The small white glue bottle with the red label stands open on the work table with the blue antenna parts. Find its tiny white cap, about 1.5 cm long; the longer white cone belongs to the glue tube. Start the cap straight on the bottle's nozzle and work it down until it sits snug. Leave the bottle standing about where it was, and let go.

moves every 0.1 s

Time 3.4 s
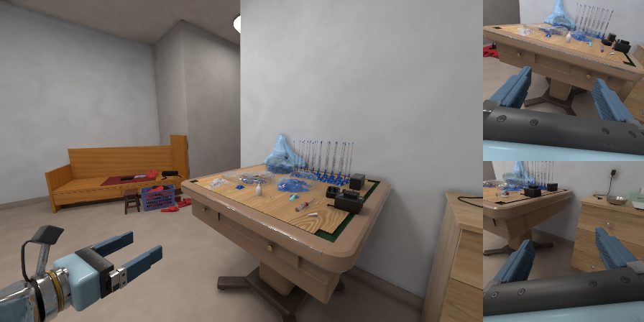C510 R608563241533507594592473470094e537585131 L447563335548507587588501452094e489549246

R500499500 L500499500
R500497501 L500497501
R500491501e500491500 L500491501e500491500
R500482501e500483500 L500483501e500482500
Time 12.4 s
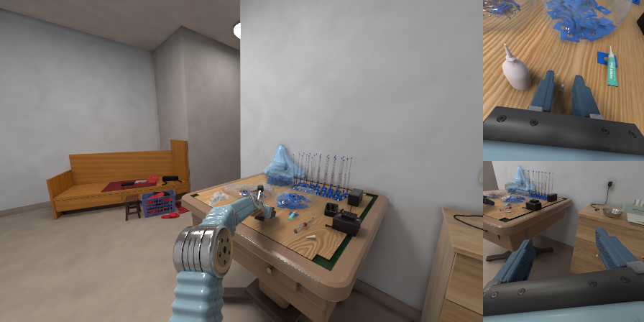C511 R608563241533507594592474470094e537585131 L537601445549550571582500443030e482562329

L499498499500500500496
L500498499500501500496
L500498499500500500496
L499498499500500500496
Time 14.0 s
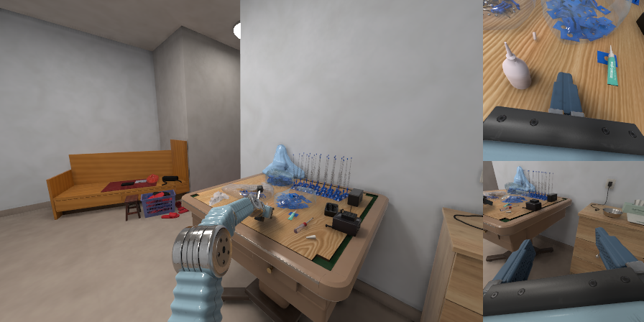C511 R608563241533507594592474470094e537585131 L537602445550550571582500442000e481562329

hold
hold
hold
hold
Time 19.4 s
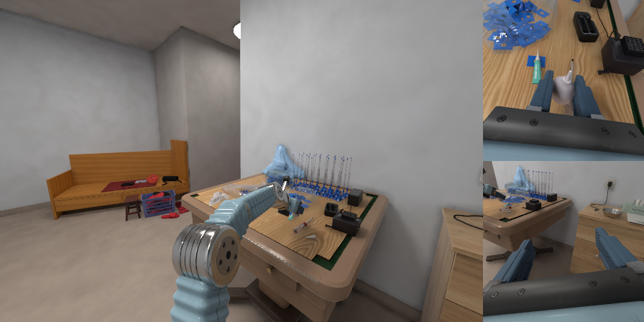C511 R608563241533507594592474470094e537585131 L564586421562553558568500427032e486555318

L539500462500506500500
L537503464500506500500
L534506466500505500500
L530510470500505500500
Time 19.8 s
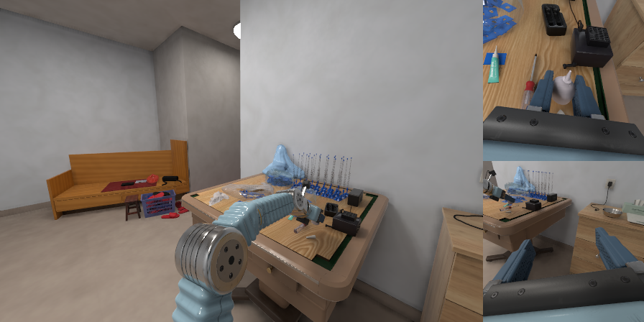C511 R608563241533507594592474470094e537585131 L579587406566553553563500422032e489553314

L525514474500506500500
L517518482500506500500
L510520488500505499500
L505518494500504499500
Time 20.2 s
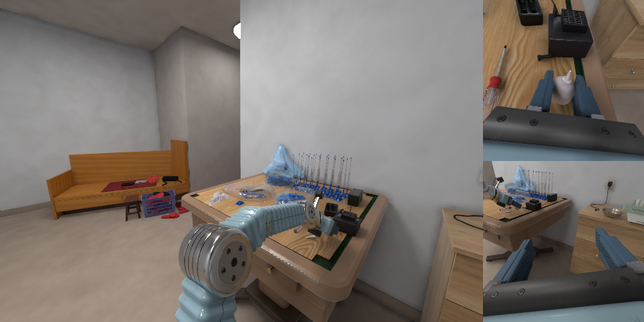C511 R608563241533507594592474470094e537585131 L587595398570553548557500418032e490553314

L502514497500503500500
L500509498
L500504499500502500500
L499501500
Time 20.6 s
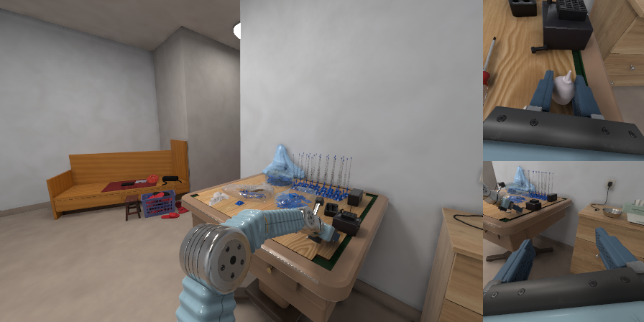C511 R608563241533507594592474470094e537585131 L588599398571553546554500416032e489554316

hold
hold
L499498499500500500530
hold
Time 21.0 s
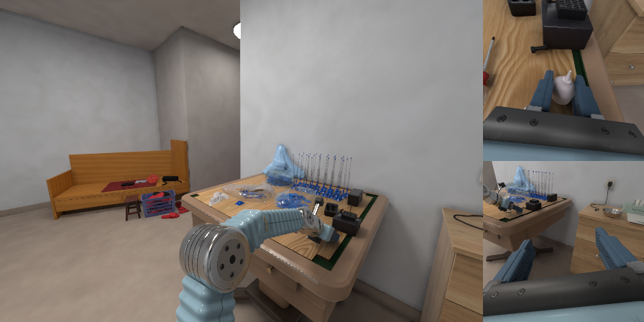C511 R608563241533507594592474470094e537585131 L588600398572553545553500415036e489554316

hold
hold
L498498500
L495494498500498499500
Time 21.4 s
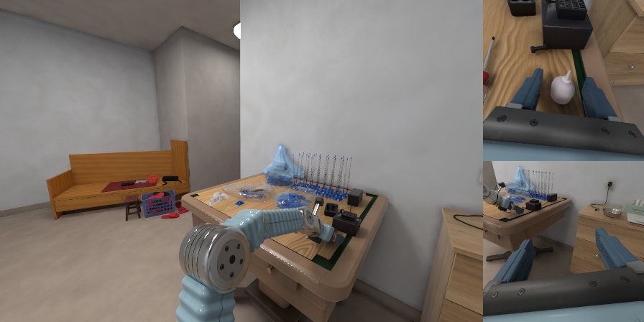C511 R608563241533507594592474470094e537585131 L587600398572553545553500415062e489554316

L490490495500497499500
L483485492501497499500
L475481492502496499500
L466478495502495498500
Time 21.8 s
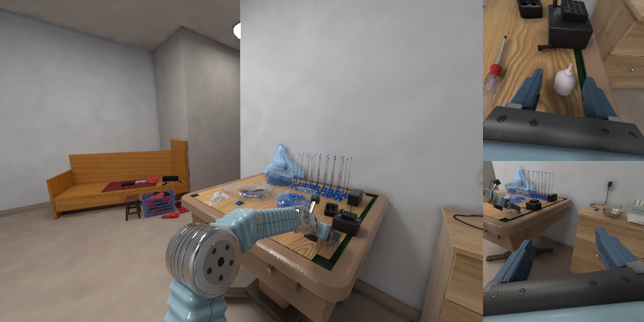C511 R608563241533507594592474470094e537585131 L581595395570551549557500418062e484552311

L459478500501494498497
L456485510501494498500
L458492518501494498496
L466499524501495498500
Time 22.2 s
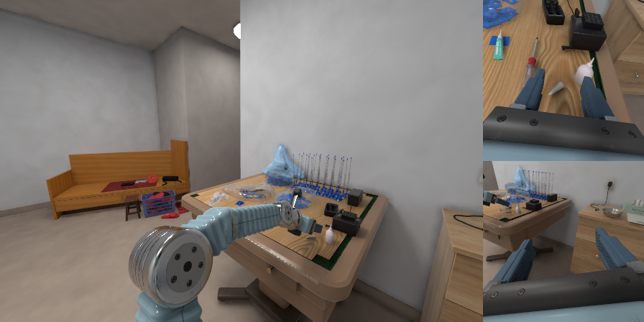C511 R608563241533507594592474470094e537585131 L565589398568548556564500423057e473550306

L473504525501495499496
L484507523501496499500
L491508519501496499496
L497507514
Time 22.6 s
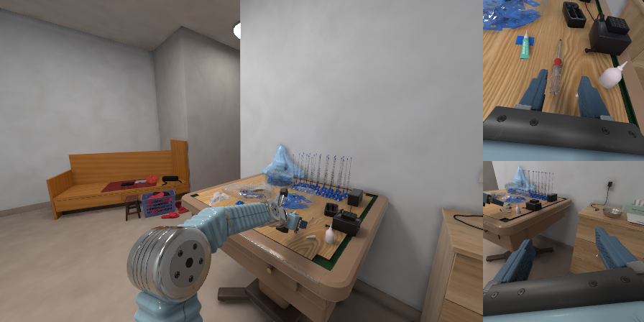C511 R608563241533507594592474470094e537585131 L558592407565546560568499427049e473551308

L501505508501498499496
L502502504
hold
hold
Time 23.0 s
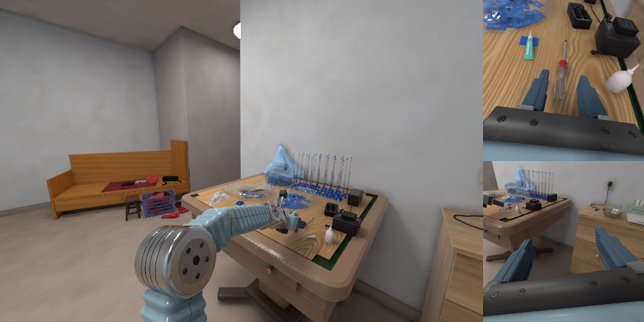C511 R608563241533507594592474470094e537585131 L558594410564545562569499428045e475551310

hold
hold
L502502501500500500496
L505506504500500500493
L506511505
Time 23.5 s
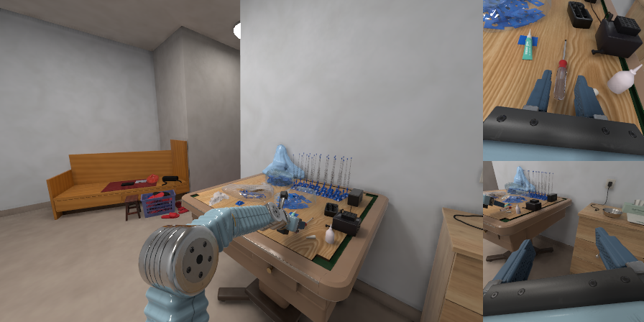C511 R608563241533507594592474470094e537585131 L559595411564546561569499428038e476552311

L505513505501500501497
L503512504
L502510502
L501506500
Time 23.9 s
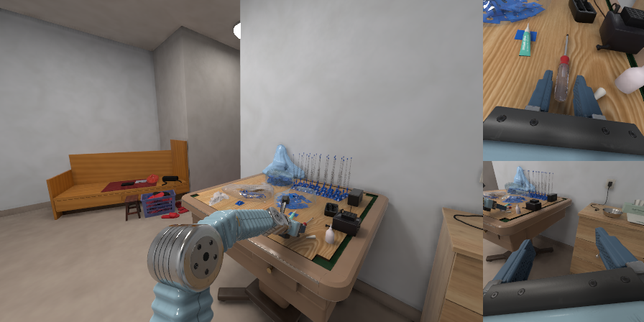C511 R608563241533507594592474470094e537585131 L561601413564546562569501428035e477553314

L500503499
hold
hold
hold
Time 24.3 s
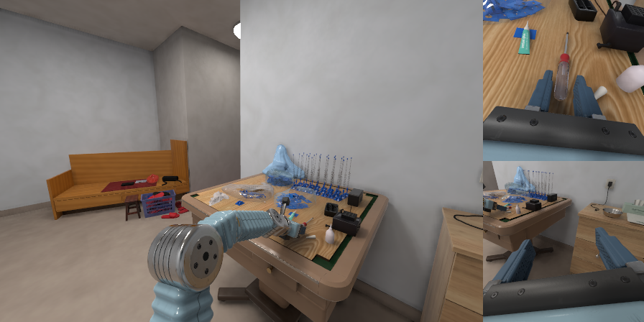C511 R608563241533507594592474470094e537585131 L561601412564546562569501428035e477553314

L500498500500500500466
hold
hold
hold
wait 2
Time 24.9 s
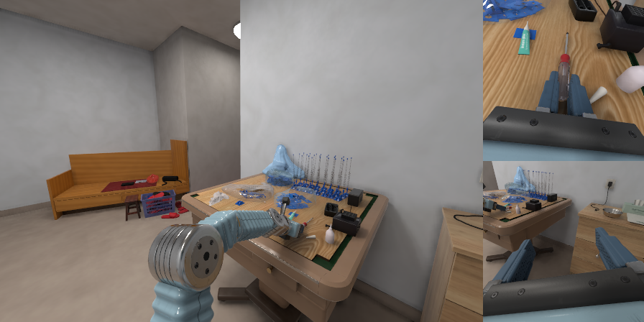C511 R608563241533507594592474470094e537585131 L561601413564546562569501428018e478553314

L498494499
L496489500499500500500
L491484502
L485481505499499501500
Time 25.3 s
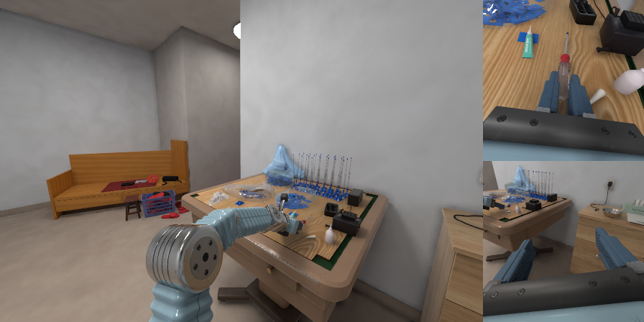C511 R608563241533507594592474470094e537585131 L559598413564546561569500428018e477553313

L475481509
L467483514499500501500
L459488521499500501500
L457491524499500501500
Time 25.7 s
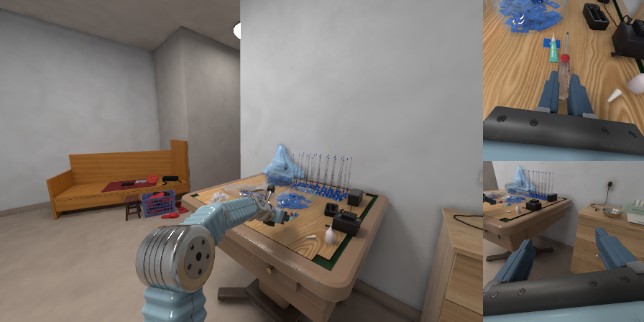C511 R608563241533507594592474470094e537585131 L545592420563549561570500428018e474552312

L457495527499499501500
L457497528499499501500
L457499530499499501500
L459501531499499501500
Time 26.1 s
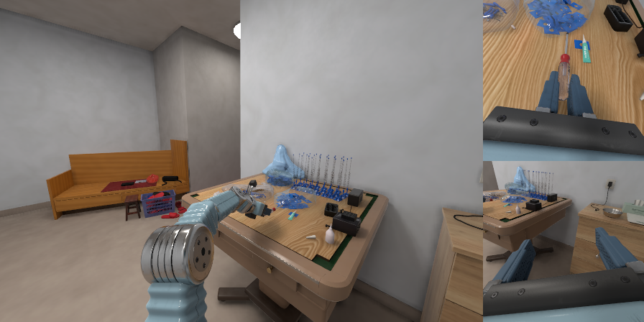C511 R608563241533507594592474470094e537585131 L528592431561551561570500429018e473555317

L460503533499499501500
L462504533499499501500
L466504531499499501500e499521529
L471505529
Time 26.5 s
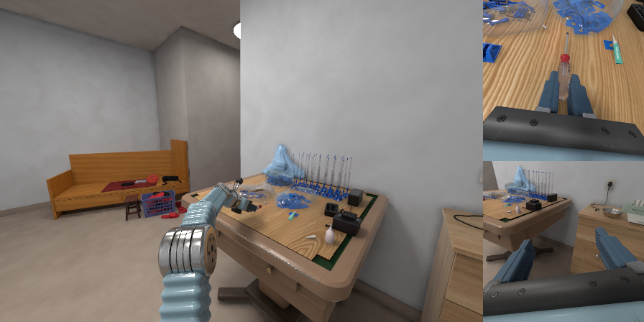C511 R608563241533507594592474470094e537585131 L514594444560553560571499429018e474562328

L476505527500499501500
L483505523
L488505519500499501500
L491505516
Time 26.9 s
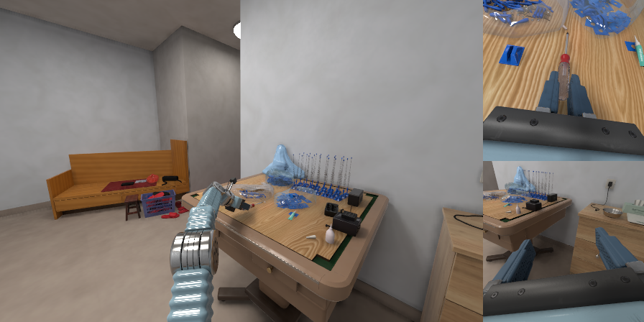C511 R608563241533507594592473470094e537585131 L507597453559554560571500430018e475571338

L496504511
L498502507500500500500
hold
L499498500
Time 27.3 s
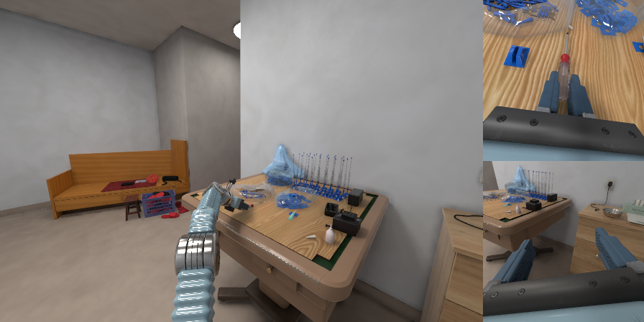C511 R608563241533507594592473470094e537585131 L507598456559554560572500430018e475576342

L500498499500500500500
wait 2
L503498501
L506499504500499500500
L508500505
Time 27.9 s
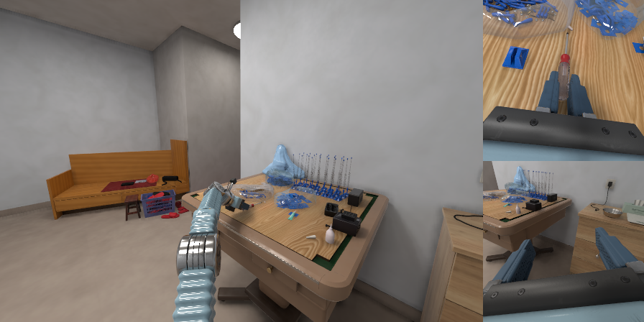C511 R608563241533507594592473470094e537585131 L508599457558555560572500430018e476577343

L507499505500498500500
L507499505
L506498505
L505498504
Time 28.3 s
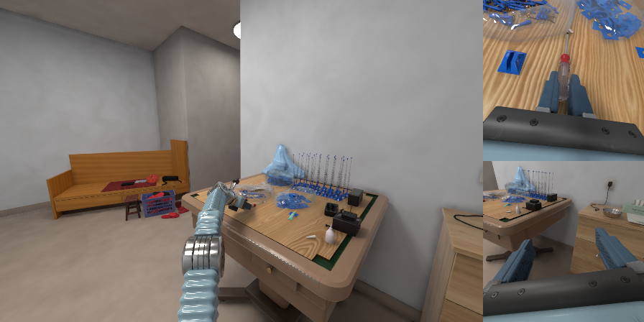C511 R608563241533507594592473470094e537585131 L511599460557555561573500432018e478580345

L504498503
L504497502
L504497501
L505498501
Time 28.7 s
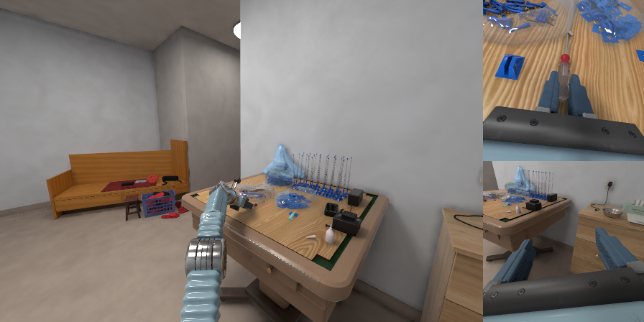C511 R608562241533507594592473470094e537585131 L512599461557555561573500432018e479582347

L505498500
L504497499
L504497498500501500500
L504498497
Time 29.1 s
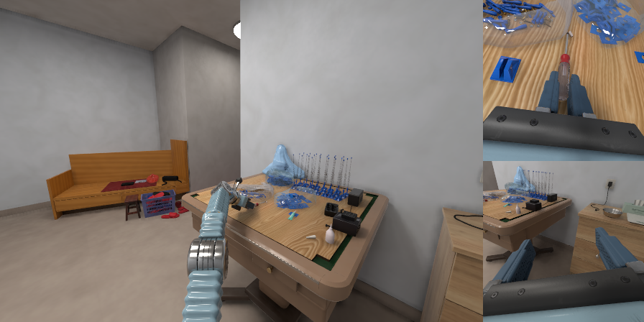C511 R608562241533507594592473470094e537585131 L514599461558555560573500431018e480583347

L505498496
L504497496501501500500
L504498496
L503498497500501500500
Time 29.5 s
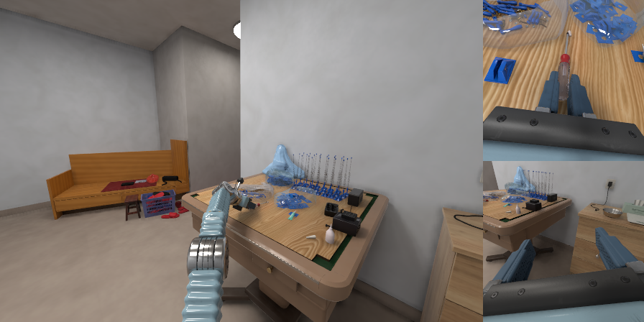C511 R608562241533507594592473470094e537585131 L516599460558555560572500430018e481581346

hold
hold
hold
hold
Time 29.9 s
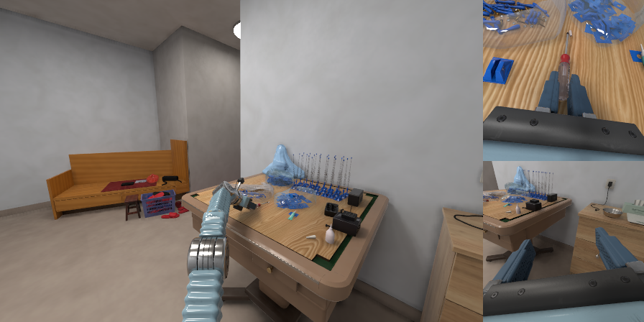C511 R608562241533507594592473470094e537585131 L516599460558555560572500430018e481581346

hold
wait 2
L502499500
L503500500501500500500
L504499501
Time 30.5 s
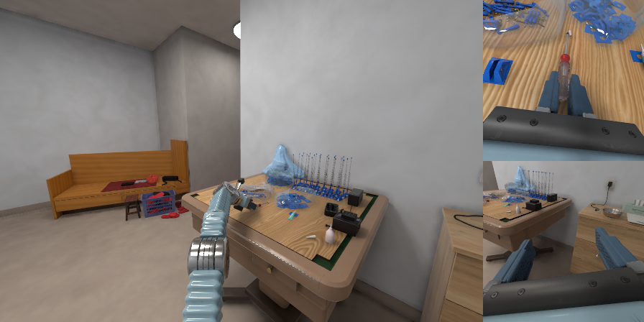C511 R608563241533507594592473470094e537585131 L517600460559555560571500430018e481581346

L504498500500501500500
L504498499500502500500
L503498498500503500500
L502497497500503500500
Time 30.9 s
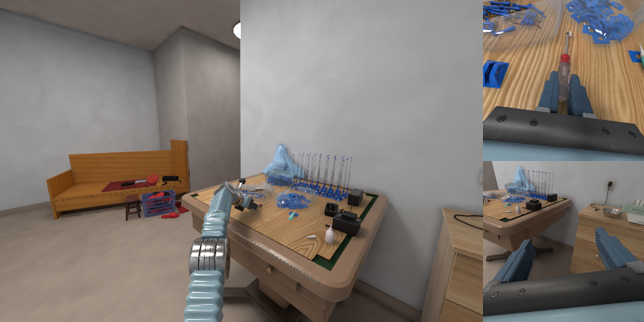C511 R608562241533507594592473470094e537585131 L518600460560555559570500428018e481583347

L502498497500503500500
L501498497500504500500
L500498496500505500500
L499498497500505500500
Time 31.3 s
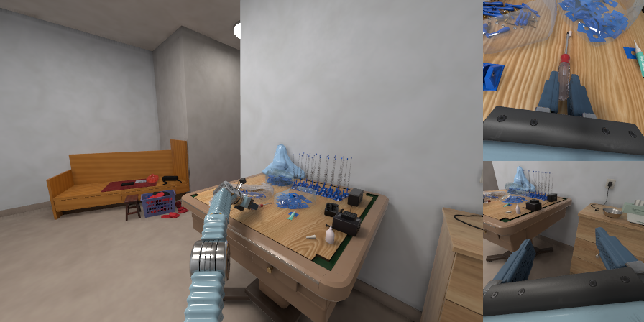C511 R608563241533507594592473470094e537585131 L519600459563555555566500425018e481586349

L500498496500505500500
hold
hold
hold
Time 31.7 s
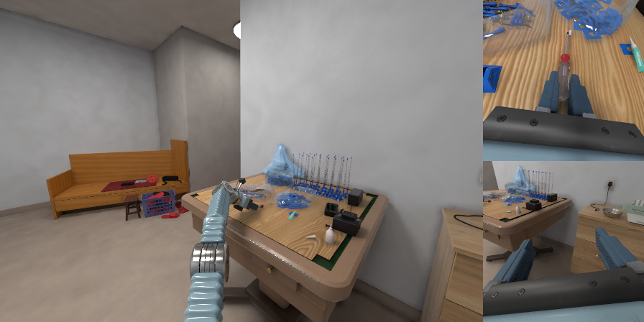C511 R608562241533507594592473470094e537585131 L519600458565555552563500422018e481589351

hold
hold
hold
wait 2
L500497499
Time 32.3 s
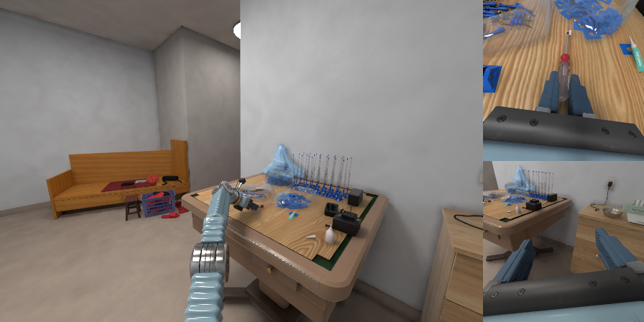C511 R608562241533507594592473470094e537585131 L519600458565555552563500422018e481589351

L501497499500499500500
L503497500
L505497500501498500500
hold
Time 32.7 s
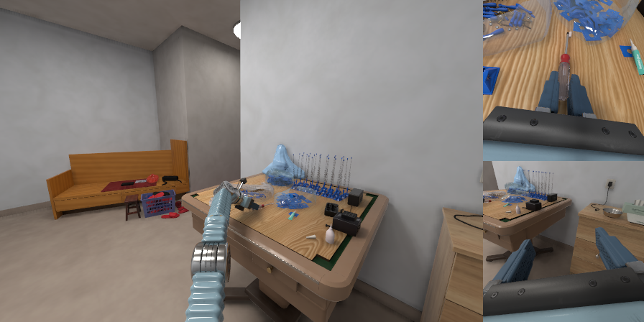C511 R608562241533507594592473470094e537585131 L521600459564555554564500423018e481588350

L501497498500500500500
L499497497500502500500
L498498497
L498498496500502500500
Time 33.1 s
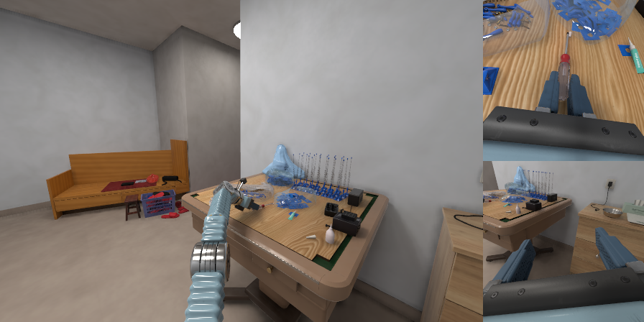C511 R608562241533507594592473470094e537585131 L520599458565555553563500422018e481587350

L498498497500502500500
L499498498
hold
hold
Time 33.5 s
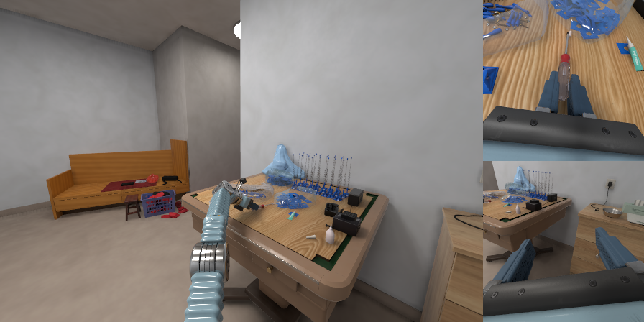C511 R608562241533507594592473470094e537585131 L520599458566555552562500421018e481588350

L499498498500501500500
hold
L499498498500502499500
L500498498500502499500
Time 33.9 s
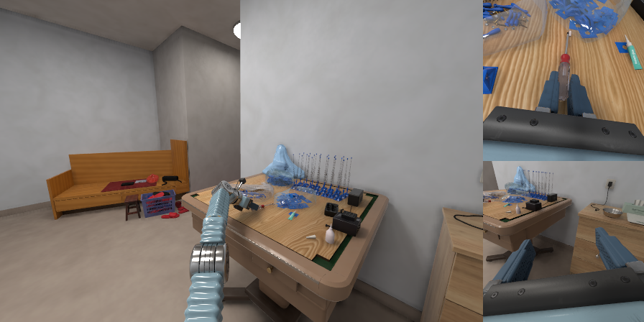C511 R608563241533507594592473470094e537585131 L520599457567555550560500420018e480589351

hold
hold
hold
L501497497501499501500
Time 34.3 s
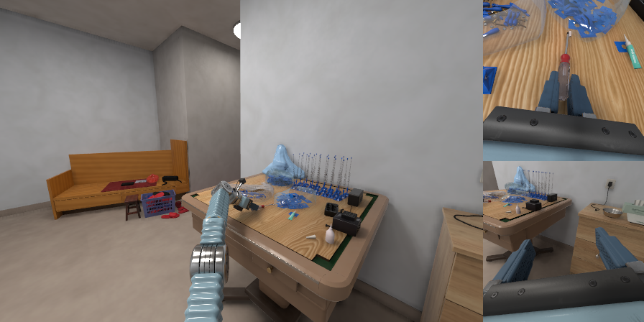C511 R608562241533507594592473470094e537585131 L520600457567555550560500420018e480590351

L503497495501498501500
L503496494
L501498496500500500500
L499498497500502500500
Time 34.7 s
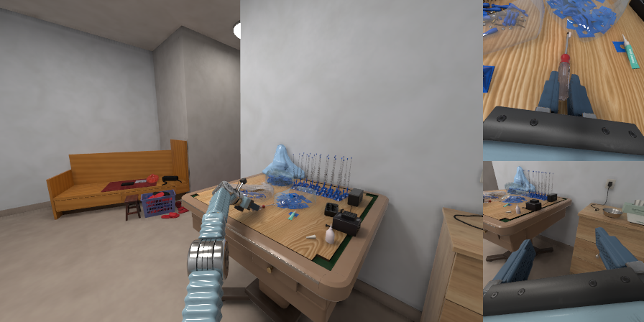C511 R608563241533507594592473470094e537585131 L520599456566555551561501420018e480584348

L499498496500503500500
L499498496
L499498496500502500500
L499498496500502500500
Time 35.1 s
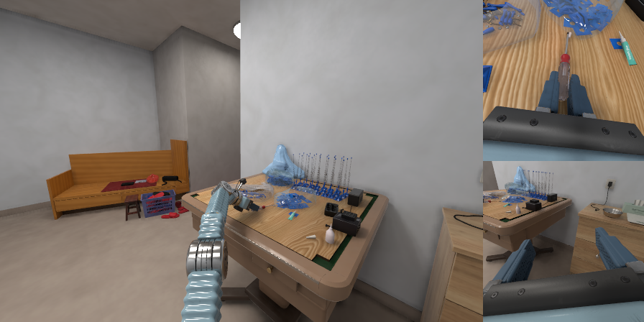C511 R608562241533507594592473470094e537585131 L520599454568555549558501418018e480584348

L500498496500503500500
L500497495
L500498496500502500500
L500497497
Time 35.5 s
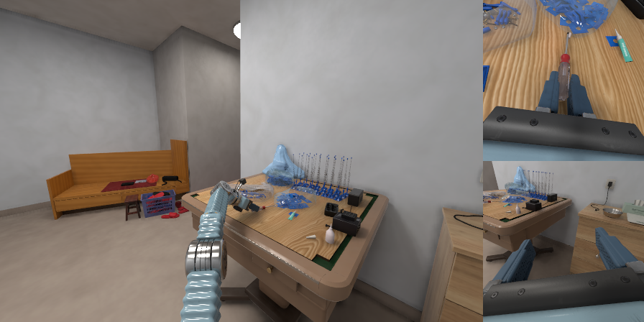C511 R608562241533507594592473470094e537585131 L520599453569555546555501417018e479584348

hold
hold
L500498497500501499500
L499499496500502499500
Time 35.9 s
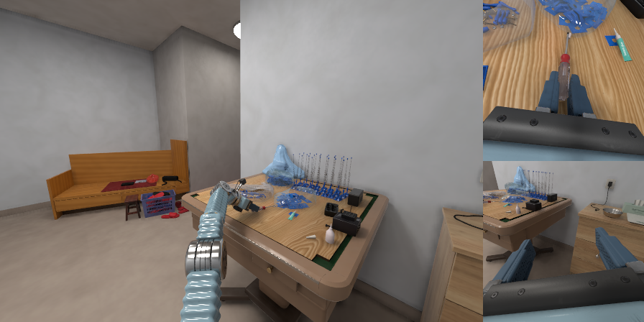C511 R608563241533507594592473470094e537585131 L520599453570555546555500416018e479584348

L499499495
L499499495500503500500
L499498494500503500500
L499498494500504500500
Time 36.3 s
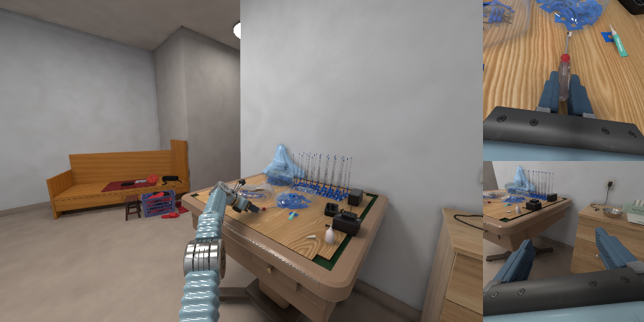C511 R608563241533507594592473470094e537585131 L520600451572555543551500414018e478584348

L499497494500503500500
L499498495500503500500
L500498495500503500500
L501498495500503500500
